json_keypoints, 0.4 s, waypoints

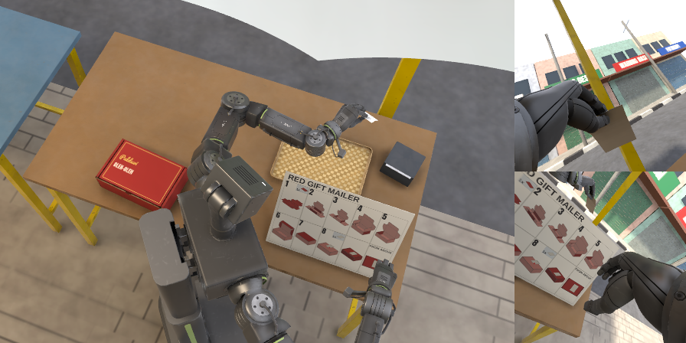R 449 -202 1054, 15 15 -98, 69 69 21, 50, tips 13 8 105, 17 71 105, 4 71 105, -11 71 102, -22 70 93. L 628 293 1101, 85 17 -50, -43 -33 -84, 0, tips 13 -32 104, 18 -41 105, 4 -42 105, -10 -43 102, -23 -40 91. Base. Camera -72 -463 2533, 18 42 -89, 94 -33 4
{"right": {"points": [431.0, -220.2, 1171.4, 424.3, -226.5, 1046.7, 473.0, -178.2, 1061.4], "thumb": [12.6, 8.2, 104.8], "index": [17.3, 71.0, 105.3], "middle": [3.8, 70.7, 105.3], "ring": [-10.7, 71.4, 102.1], "little": [-22.3, 69.5, 93.1]}, "left": {"points": [526.1, 271.9, 1160.8, 623.6, 289.5, 1092.4, 632.2, 296.1, 1109.2], "thumb": [13.2, -31.7, 103.9], "index": [18.4, -40.7, 104.7], "middle": [3.8, -41.8, 104.7], "ring": [-10.0, -42.6, 102.1], "little": [-22.9, -40.1, 91.3]}, "base": [0.0, 0.0, 0.000]}

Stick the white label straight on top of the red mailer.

{"right": {"points": [432.0, -221.5, 1171.3, 425.1, -227.8, 1046.7, 473.9, -179.8, 1061.2], "thumb": [12.7, 8.4, 104.8], "index": [17.3, 71.2, 105.3], "middle": [3.7, 70.9, 105.3], "ring": [-10.7, 72.2, 102.0], "little": [-23.3, 73.8, 91.4]}, "left": {"points": [527.0, 270.5, 1161.2, 624.5, 288.1, 1092.8, 633.0, 294.7, 1109.6], "thumb": [13.7, -36.8, 102.2], "index": [17.2, -35.7, 103.0], "middle": [4.0, -39.9, 103.3], "ring": [-9.9, -42.4, 102.0], "little": [-23.0, -40.1, 91.3]}, "base": [-5.8, 3.9, 0.011]}
